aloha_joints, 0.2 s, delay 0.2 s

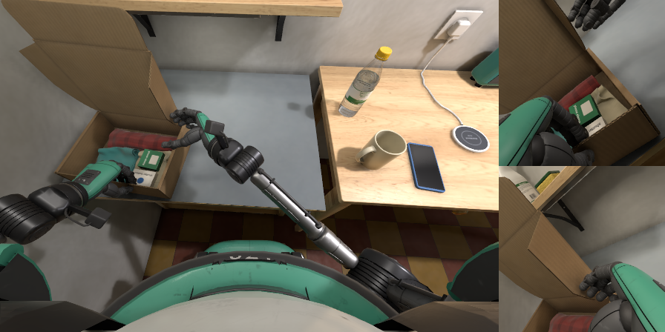R joints 12 7 -47 108 7 -28 83, 422 194 167, 6 96 -26, 100 -6 0, 70, tips 15 4 125, 21 90 125, 4 89 125, -12 90 122, -27 92 108. L joints 112 125 -145 140 25 -30 34, 316 321 68, 14 -2 -99, -98 16 -15, 0, tips 15 -37 124, 21 -49 123, 5 -50 124, -13 -50 122, -28 -51 109. Torso joints 234. Base. Head 0 55. Camera 126 0 545, 46 0 -89, 0 -100 0
[1.960, 2.186, -2.532, 2.445, 0.430, -0.515, 0.591, 0.00, 0.015, -0.037, 0.124, 0.021, -0.049, 0.123, 0.005, -0.050, 0.124, -0.013, -0.050, 0.122, -0.028, -0.051, 0.109, 0.218, 0.117, -0.825, 1.879, 0.115, -0.485, 1.446, 0.73, 0.015, 0.004, 0.125, 0.021, 0.090, 0.125, 0.004, 0.089, 0.125, -0.012, 0.090, 0.122, -0.027, 0.092, 0.108, 0.234, 0.000, 0.000, 0.000, 0.001, 0.959]

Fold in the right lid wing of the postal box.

[1.981, 2.186, -2.558, 2.430, 0.415, -0.512, 0.603, 0.00, 0.020, -0.063, 0.113, 0.020, -0.037, 0.118, 0.005, -0.047, 0.122, -0.013, -0.048, 0.121, -0.026, -0.049, 0.108, 0.188, 0.167, -0.815, 1.947, 0.125, -0.502, 1.442, 0.72, 0.015, 0.004, 0.125, 0.021, 0.088, 0.126, 0.004, 0.089, 0.125, -0.012, 0.090, 0.122, -0.027, 0.092, 0.108, 0.234, 0.000, 0.000, 0.000, 0.001, 0.959]
